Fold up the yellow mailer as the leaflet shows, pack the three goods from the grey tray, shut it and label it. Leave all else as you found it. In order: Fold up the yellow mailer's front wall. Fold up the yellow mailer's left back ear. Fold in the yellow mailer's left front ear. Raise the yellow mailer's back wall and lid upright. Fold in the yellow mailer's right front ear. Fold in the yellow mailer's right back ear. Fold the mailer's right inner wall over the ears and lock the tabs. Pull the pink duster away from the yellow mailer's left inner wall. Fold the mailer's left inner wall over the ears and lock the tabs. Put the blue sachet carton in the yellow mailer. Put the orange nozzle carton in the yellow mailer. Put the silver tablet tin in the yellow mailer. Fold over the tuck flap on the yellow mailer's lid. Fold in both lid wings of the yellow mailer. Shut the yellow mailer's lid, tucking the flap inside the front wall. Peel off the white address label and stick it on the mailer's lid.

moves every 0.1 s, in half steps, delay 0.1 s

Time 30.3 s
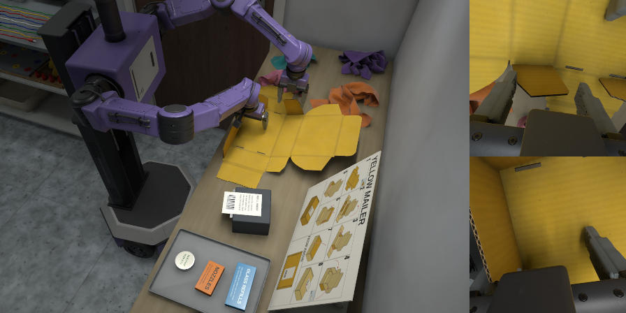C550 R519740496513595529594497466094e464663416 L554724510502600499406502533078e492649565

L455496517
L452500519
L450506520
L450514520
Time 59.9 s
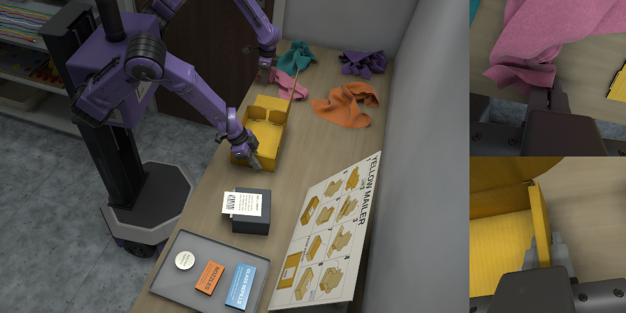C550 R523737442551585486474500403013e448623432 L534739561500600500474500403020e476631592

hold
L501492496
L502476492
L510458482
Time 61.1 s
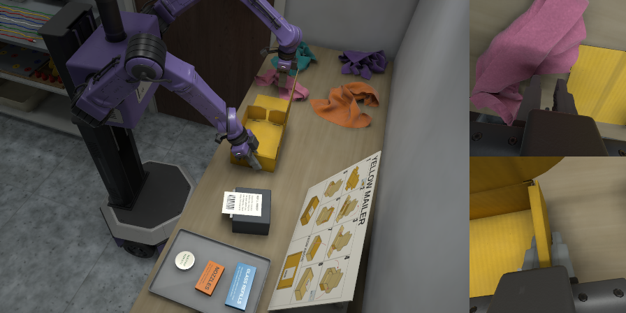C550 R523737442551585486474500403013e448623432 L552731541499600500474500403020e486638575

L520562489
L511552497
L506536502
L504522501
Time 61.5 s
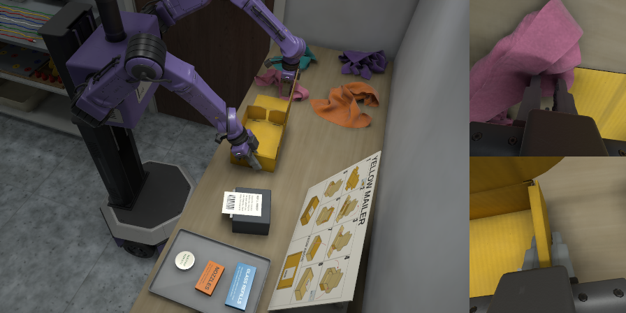C550 R523737442551585486474500403013e448623432 L555740540500600500474500403020e490644572

hold
L506512508
L510512522
L513512533
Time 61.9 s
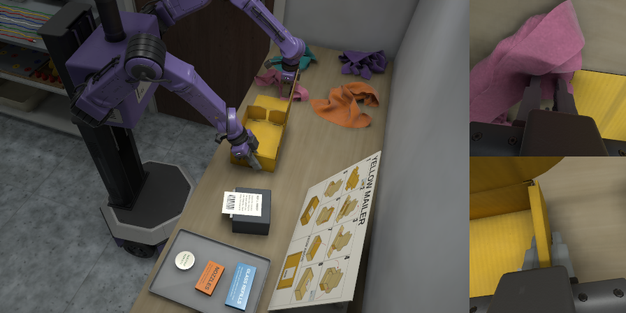C550 R523737441551585486474500403013e449624432 L555740540500600499474499403020e490644573

L515512540
L515510540
L517508541
L513496533
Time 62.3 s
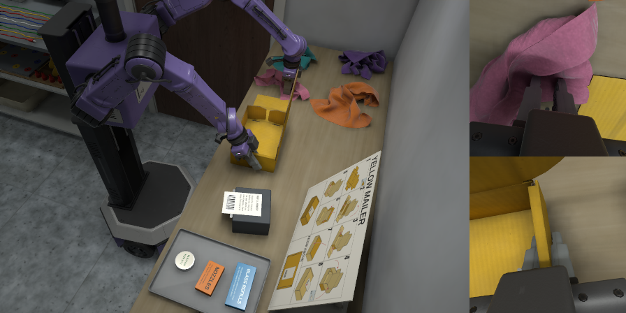C550 R523737442551585486474500403013e449624432 L557741547500600499474500403020e490646576

L503476518
L485460495
L464458474e476456509
L445470460e473454506
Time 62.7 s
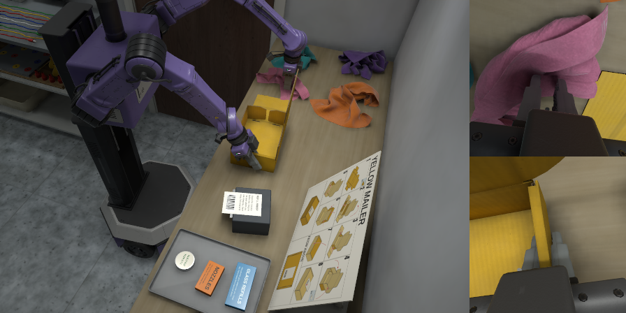C550 R523737442551585486474500403013e448623431 L557736549500600500474500403020e489643577

L435488453
L440508458
L456530467
L476536482
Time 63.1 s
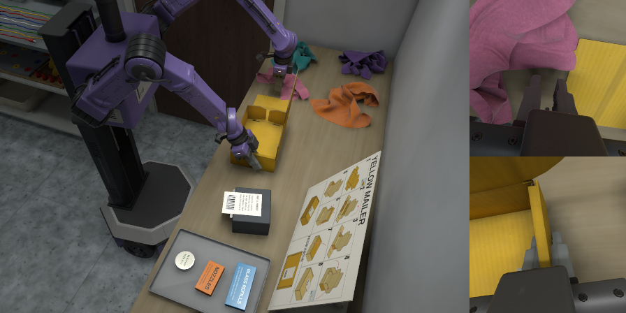C550 R523737442551585486474500403013e448624432 L545735541500600500474500403020e484635577

L492528491
hold
hold
hold
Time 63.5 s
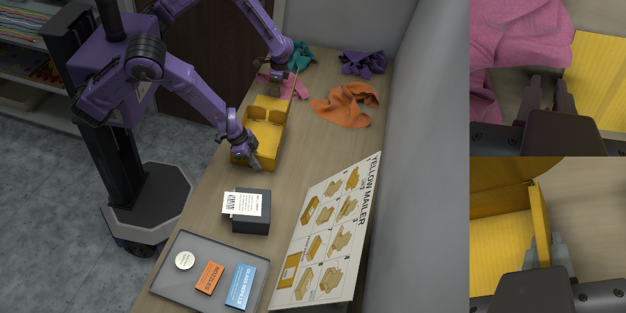C550 R523737442551585486474500403013e448624432 L544738540500600500474500403020e485636576

L515494500500500500516
L530490503
L550492507
L558502508
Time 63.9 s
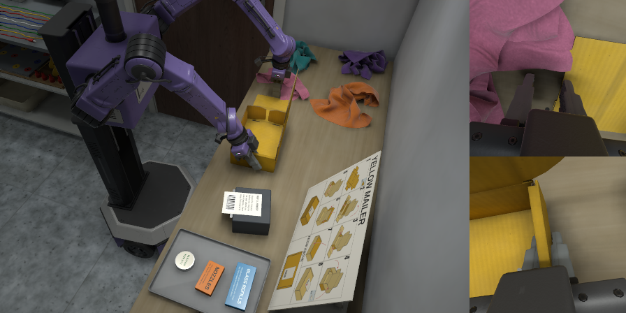C550 R523737442551585486474500403013e448624432 L546737541500600500474500403036e485637576

L549518505
L531528501
L513530500
L506522500
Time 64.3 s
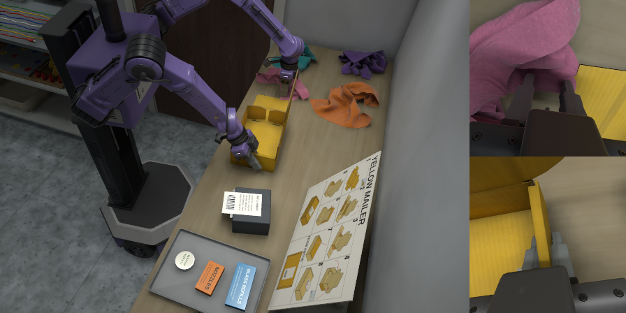C550 R523737442551585487474500403013e448623432 L554739542500600500474500403036e489643574

hold
L503518503
hold
hold
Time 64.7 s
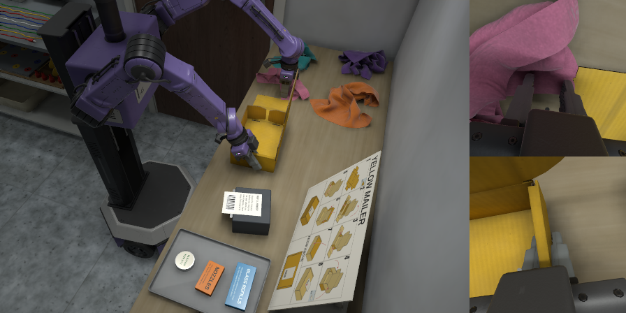C550 R523737442551585487474500403013e449624432 L554740541501600499474499403036e489643574

hold
hold
hold
hold
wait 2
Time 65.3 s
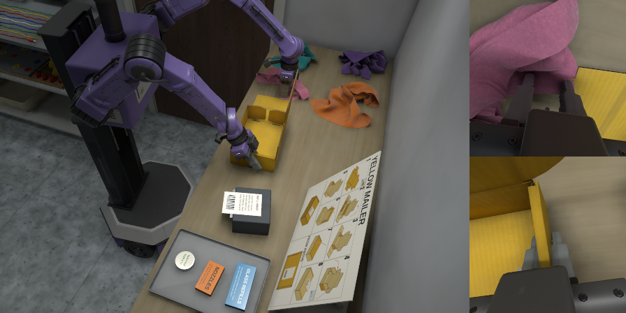C550 R523737441551585487474500403013e449624432 L554740541501600498474498403036e489643574

hold
hold
hold
hold
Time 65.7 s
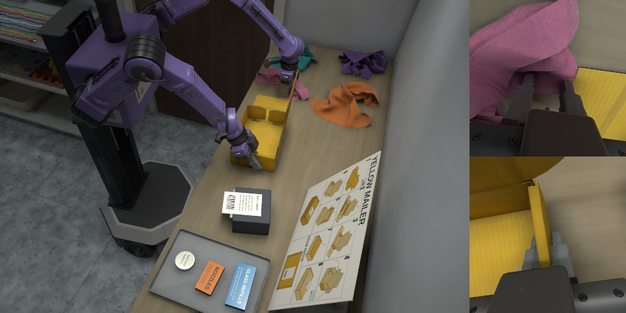C550 R523737441551585487474500403013e449624432 L554740541501600498474498403036e489643574

hold
hold
hold
hold
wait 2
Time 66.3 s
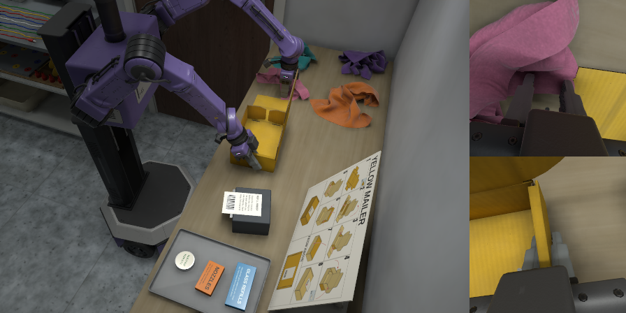C550 R523737441551585487474500403013e449624432 L554740541501600498474498403036e489643574

hold
hold
hold
hold
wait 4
